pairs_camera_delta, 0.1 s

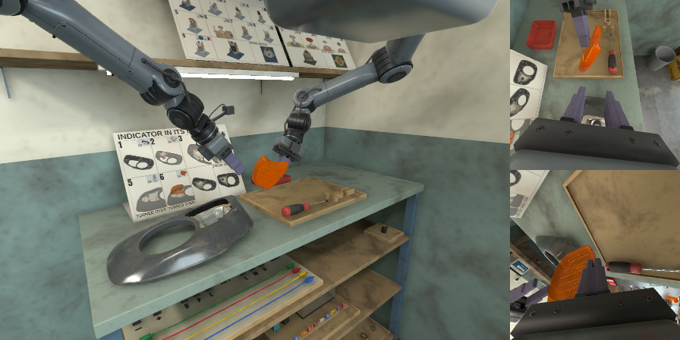R 79 15 887, -38 89 -24, 81 45 37, 1. L -52 -11 744, 53 62 58, 46 36 -81, 36. Base. Camera 1217, -2 -96 -26

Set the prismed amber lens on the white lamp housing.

R: position x=+1 y=+0 z=+0 rotation rx=-0.5 ry=+0.0 rz=+0.1 grip=-1 | L: position x=+28 y=-22 z=+15 rotation rx=+11.7 ry=+9.2 rz=-6.0 | base forward=+0 left=+0 turn_left=+0.0
